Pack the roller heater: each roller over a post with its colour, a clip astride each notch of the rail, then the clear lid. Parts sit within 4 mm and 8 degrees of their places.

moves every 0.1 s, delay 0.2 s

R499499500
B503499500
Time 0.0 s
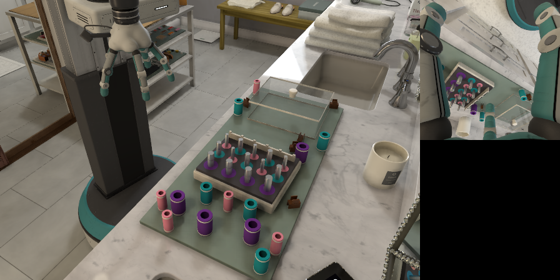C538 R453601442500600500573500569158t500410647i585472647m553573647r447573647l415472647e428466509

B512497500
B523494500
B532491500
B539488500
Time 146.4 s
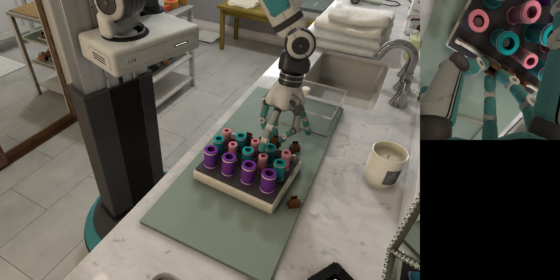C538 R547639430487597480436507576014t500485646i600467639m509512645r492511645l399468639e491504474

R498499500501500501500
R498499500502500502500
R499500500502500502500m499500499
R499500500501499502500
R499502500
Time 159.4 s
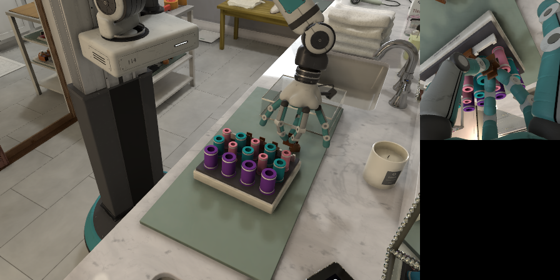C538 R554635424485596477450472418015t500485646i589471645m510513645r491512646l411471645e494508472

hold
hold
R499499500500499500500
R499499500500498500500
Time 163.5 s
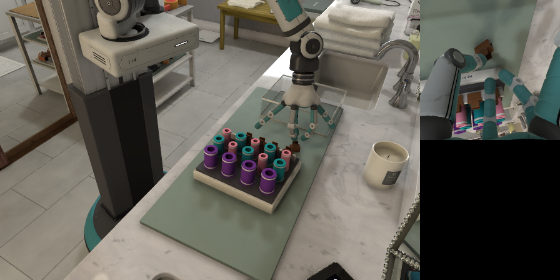C538 R565648444500595468501468405027t500478647i612463629m513517647r487517647l387463629e501511482

R499516500500497501500
R498518500500497501500
R499515500500498501500t500502500m499499500r501499500
R499509500t500505500m497496500r503496500
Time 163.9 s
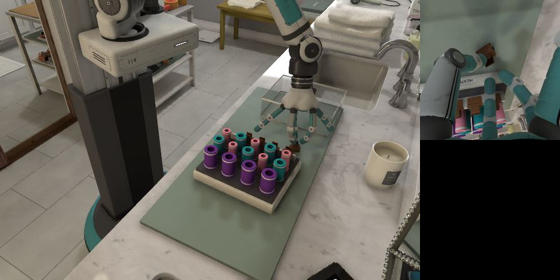C538 R565652444500595468504468405027t500478647i612463629m513517647r487517647l387463629e504514482

R498502501500500499500t500505500
R498499500500501499500t500505500m497496500r503496500
R498498500500502499500t500503499m499498499r501498499
R499499500500502499500t500506497i498501502m497496498r503496498l503501503
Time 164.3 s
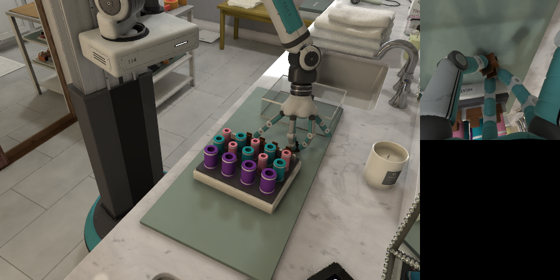C538 R565656444500595468505468405021t500482647i612463629m511515647r489515647l387463629e505516481

Rt500508495i495502505m495494496r504494496l506502505
R499499500500501500500t500508495i494502505m495494496r504494496l506502505
R499499500500502499500t500508496i494502505m496493496l506502505
R498499500500502499500i494502505r504495497l506502505
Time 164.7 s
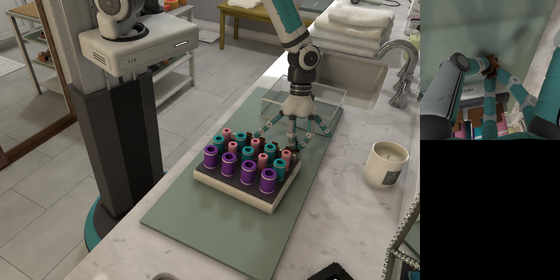C538 R565656444500595468502468405016t500485646i611464631m509513646r491513646l389464631e505516481

R496496500500502500500i494502505m497494497l506502505
R489484500500504500500i494502504r503496498l506502504
R479471500501508499500i494502504l506502504
R467464501502511499500t500509495i494502504
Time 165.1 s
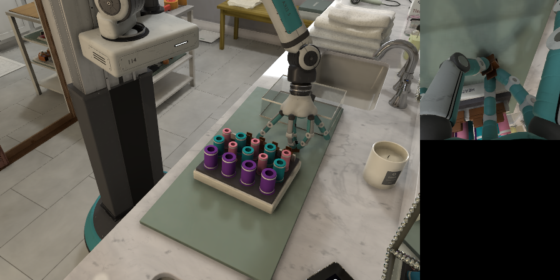C538 R564655444499595468499468405014t500485646i603467638m509512646r492512645l397467638e503514482

R459465501502514499500i493502504l506502503
R456466500502516500500
R455467500502516500500
R454470500501517500500i497501502l505502502
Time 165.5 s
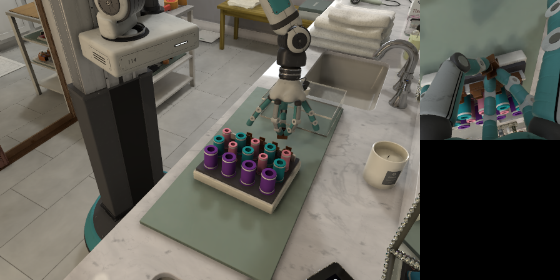C538 R549640444495595471481470406014t500485646i595469642m509512646r491512646l404469642e489499483

R452476501501517501500i497501502l505501502
R455494501501516501500
R461513500501515501500i499500500
R476523500500509501500
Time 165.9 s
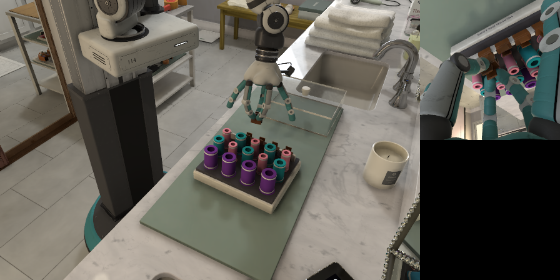C538 R529629445489596474458472414014t500485646i592470645m509512646r491512646l410471644e475490485

R490525500500503501500
R496516500500501500500i499501500
hold
hold
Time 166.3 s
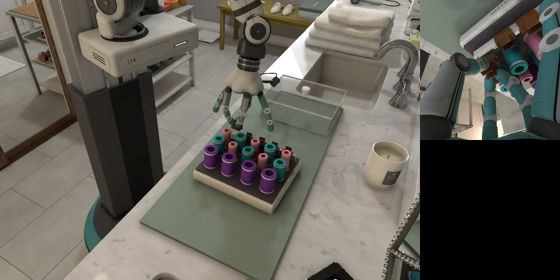C538 R521638445485596476449472419014t500485646i591470645m509512646r491512646l411471645e479492482

hold
R500500500500499500500
R500500501500498499500
R499500501500497499500
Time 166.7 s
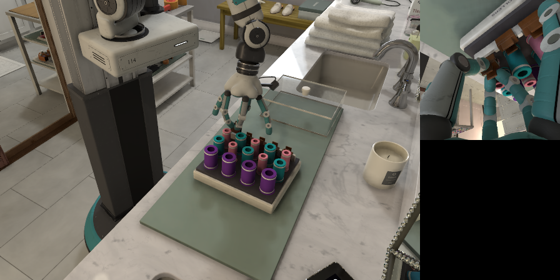C538 R520639445485596476448472419014t500485646i589471645m509512646r491512646l411471645e479493482

R498500501500497499500
R499503500
R499505500
R499507500
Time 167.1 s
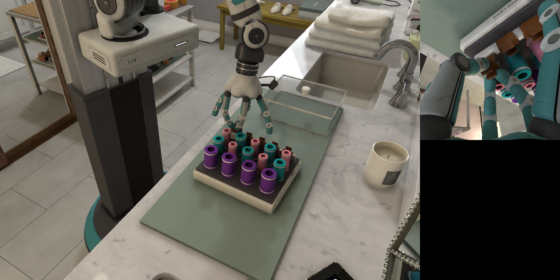C538 R520639446487596476451473417014t500485646i589471645m509512646r491512646l411471645e479493482

R499508500
R499508500
R499506500m497494497r502495498
R499503500
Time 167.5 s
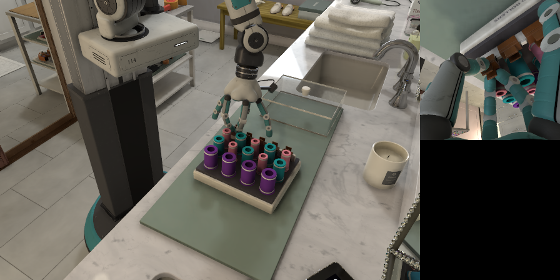C538 R521643445487596476451473417014t500485646i589471645m509512646r491512646l411471645e482495481

hold
hold
hold
Rt500504498m499497499r501498499
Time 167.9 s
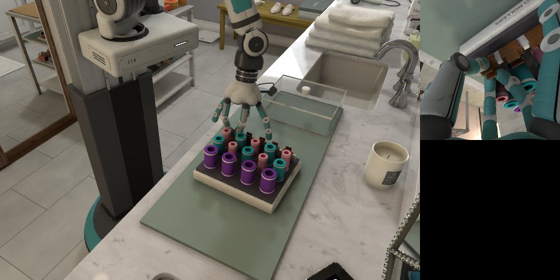C538 R521645445487596476451473417014t500485646i589471645m509512646r491512646l411471645e483495481

R499499500500499500500t500499500m500499500r500499500
R499499500500498500500m500501500r500501500
R498499500500498500500m500501500r499501500
Rt500500499m501501500
R499500500500499500500t500499500i502499499m501501500r499501500l498500499
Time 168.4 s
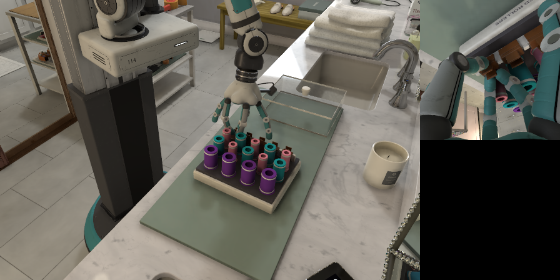C538 R521645445488596475453473416017t500483647i589471645m510513646r491513646l411471645e483495481

R499499500500498500500t500496500m502503500r498502500
R499495501t500497500m502502500r498502500
R501482505500499500500i510497494r498502500l490497495
R505469510t500499500i512496493r499502500l486495492
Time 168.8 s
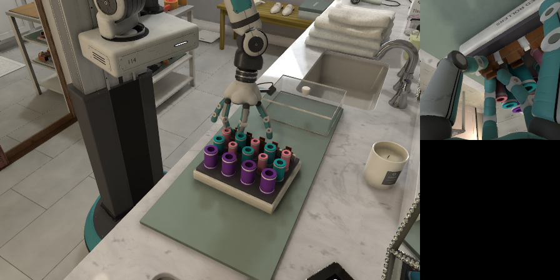C538 R521644446488596475455472415022t500480646i591471644m511516646r489515646l410471644e482495481

R513464517502500500500i513496492l487496492
R521467523503501499500t500498500i511496493m501502500r499502500l488496491
R530476527503501498500t500495500i509497493m503505500r497505500l490497492
R534484530504501498500t500493500i508497494m505506500r495506500
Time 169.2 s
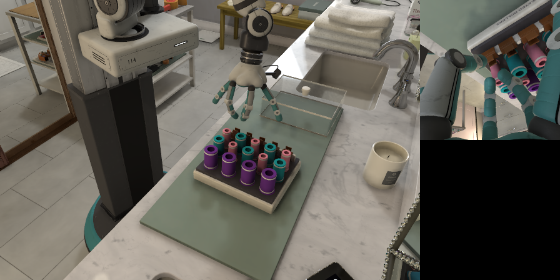C538 R527630453489597477455474415025t500479646i605466636m512516646r488516646l395466636e475489488

R536491531505502498500m504505500
R537495531505502497500l498499498
R537498531505502497500i504499496
R538498530505502497500t500499500
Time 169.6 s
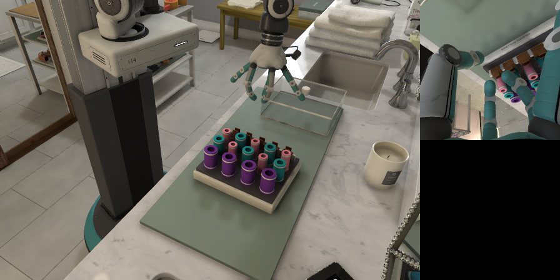C538 R541626465491598482452480414038t500473646i610464632m516522646r484522646l389464630e477490491

R538498530505501497500
R537498531506501496500
R537500531506502497500
R537501530505502497500i503499497
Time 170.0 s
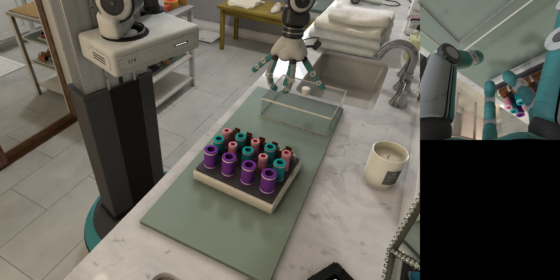C538 R559625478494599490450488414040t500472646i610464632m516522646r483522646l388463629e486495494

R536506529505501497500
R533510527505501497500
R523514519503501498500i504499497
R512516511502501498500
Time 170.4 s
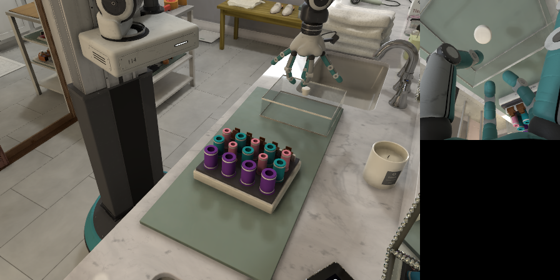C538 R576628492498600497447497415040t500472646i610464631m516522646r483522646l388463629e495502498

R504510504i502499498
hold
hold
R498499500
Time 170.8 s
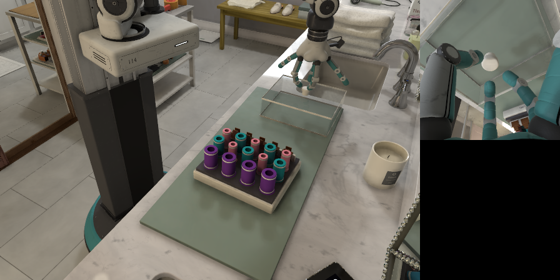C538 R582633496500600500446500416040t500472646i613463629m516522646r483522646l388463629e501508499

R498500500
R498506500500498500500
R499511500500497500500
R499512500500497500500
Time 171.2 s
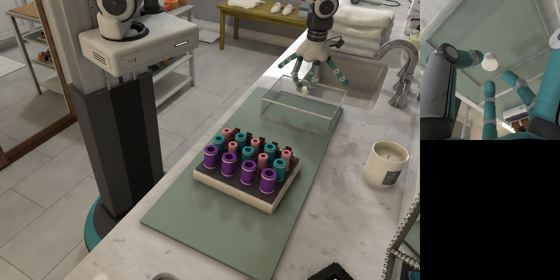C538 R582634496500600500447500415040t500472646i613463629m516522646r483522646l388463629e501508499

R499511500500497500500t500501500m499499500
R499505500500499499500t500505500m497496500r503497500
R498501500500501499500t500508500m495493500r505494500
R498499500500502500500t500510500m494491500r506492500
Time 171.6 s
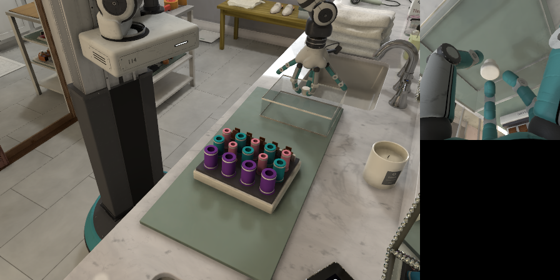C538 R582639496500600500450500413040t500472646i613463629m516522646r483522646l388463629e503510499

Rt500511500m493491500r507491500
R499499500500501500500t500504498m498497498r502497499
R498499500500502500500t500514491i497501503m492489492r507491493l504501503
R498500500500502500500t500523482i494502505m487481484r512483485l506502505
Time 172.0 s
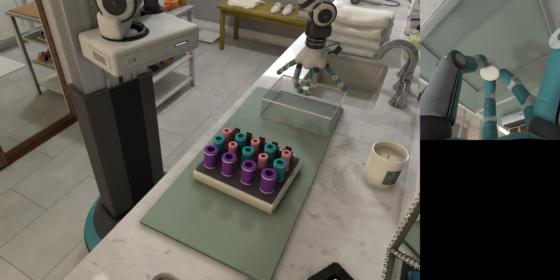C538 R582639496500600500449500414024t500480648i613463629m512516648r488516648l388463629e503511499

R498497499t500520487i493503506m489485488r509487490l506502505
R492486491500501500500t500517489i494502505m490486490r508489492l506502505
R485475481t500518488i494502505m489485489r508488491l506502505
R478469470t500521486i494502505m488483487r510486489l506502504
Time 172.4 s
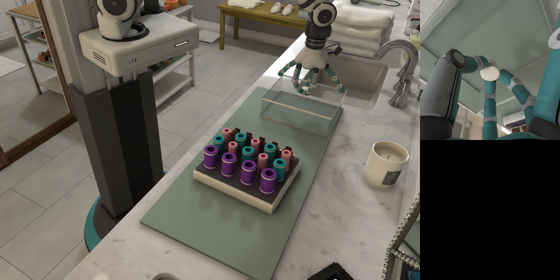C538 R581639496500600500447500415022t500481645i607465634m511516646r489515645l393465634e503510499

R473472463t500523484i494502504m487481485r512484488l506502504
R472475460t500524483i495502504m486480484r513483487l506502504
R471477460500501500500l506502504
R471478460t500524484i496501502l507502504
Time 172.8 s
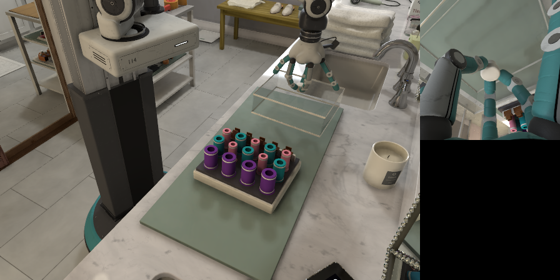C538 R571628482500600500446500416022t500482645i600468640m511516646r489515645l400467639e494501494

R471478459i499500500m487479484l507502504
R471478459l506502503
R471478459i498501501
R471479460i495501503l503501501
